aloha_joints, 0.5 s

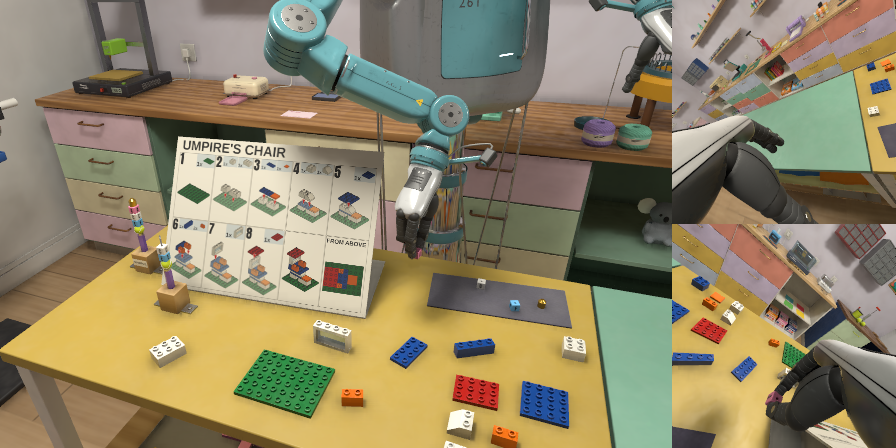R joints 54 44 -96 101 25 -88 129, 409 -292 139, 1 0 -100, 55 -83 0, 3, tips 15 33 124, 16 58 126, 6 45 63. L joints 47 44 -54 134 32 -99 66, 400 170 349, 0 0 -100, -100 0 0, 96, tips 15 12 123, 21 -106 124, 4 -106 125. Torso joints 523. Base. Camera 1033 -637 580, -83 27 -49, 32 95 -2
[0.814, 0.773, -0.950, 2.337, 0.559, -1.719, 1.153, 1.00, 0.015, 0.012, 0.123, 0.021, -0.106, 0.124, 0.004, -0.106, 0.125, 0.945, 0.774, -1.668, 1.767, 0.432, -1.537, 2.257, 0.03, 0.015, 0.033, 0.124, 0.016, 0.058, 0.126, 0.006, 0.045, 0.063, 0.523, 0.000, 0.000, 0.000]

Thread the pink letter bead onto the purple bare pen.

[0.814, 0.773, -0.950, 2.337, 0.557, -1.719, 1.153, 1.00, 0.015, 0.012, 0.123, 0.021, -0.106, 0.124, 0.004, -0.106, 0.125, 0.898, 0.888, -1.546, 1.768, 0.572, -1.649, 2.427, 0.00, 0.016, 0.044, 0.121, 0.018, 0.049, 0.122, 0.006, 0.045, 0.063, 0.523, 0.000, 0.000, 0.000]
